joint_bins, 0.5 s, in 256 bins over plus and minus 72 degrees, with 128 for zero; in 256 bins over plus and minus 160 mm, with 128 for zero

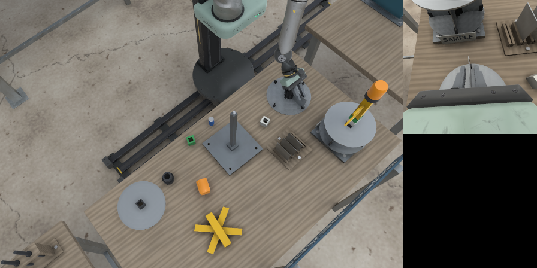R joints -21 48 -31 122 -29 -35 -139, 606 -50 777, 68 -2 -73, -3 -100 0, 19. Torso joints 471. Base. Camera 959 -832 2178, -34 21 -92, 64 76 -7

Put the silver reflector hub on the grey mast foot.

118 122 119 155 145 100 113 130 127 128 128 128
